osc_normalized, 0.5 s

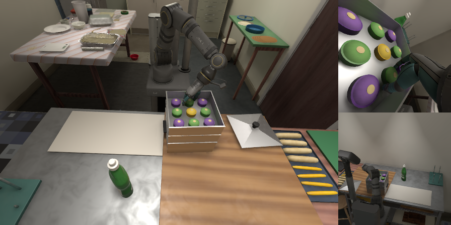R 416 143 1057, -14 -10 -98, 56 -83 0, 36, tips 13 5 104, 12 71 105, 5 37 56. Base. Camera 959 38 1554, -69 2 -73, -2 100 4

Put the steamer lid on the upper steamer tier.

[0.009, 0.002, 0.122, 0.006, 0.001, 0.007, 0.06, 0.000, 0.000, 0.000, 0.000, 0.000, 0.000, 0.000, -0.001, 0.023, 0.000, 0.000, 0.000]
